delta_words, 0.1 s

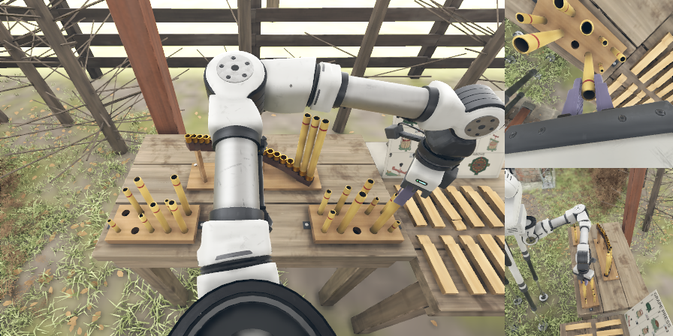R 337 437 300, 1 100 0, 62 -1 78, 18. Base. Head 0 49. Camera 630, 0 75 66, 100 0 0

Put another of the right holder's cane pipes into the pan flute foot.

R left 6 up 36 away 1 ccw 1 close 18
